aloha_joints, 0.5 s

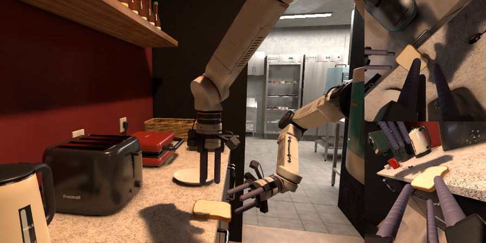R joints 44 65 81 135 -78 45 76, 449 -46 19, 72 68 -11, 66 -63 42, 56. L joints 148 3 27 111 -11 -50 24, 526 71 126, 0 0 -100, 48 88 0, 32. Torso joints 777. Camera 446 765 382, 21 -97 -14, -98 -22 0
[2.585, 0.057, 0.467, 1.940, -0.192, -0.880, 0.427, 0.28, 0.761, 1.140, 1.409, 2.355, -1.370, 0.781, 1.326, 0.48, 0.777]

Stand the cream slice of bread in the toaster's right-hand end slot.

[2.585, 0.056, 0.468, 1.938, -0.190, -0.884, 0.428, 0.28, 0.652, 1.064, 1.433, 2.302, -1.592, 0.908, 1.272, 0.48, 0.776]
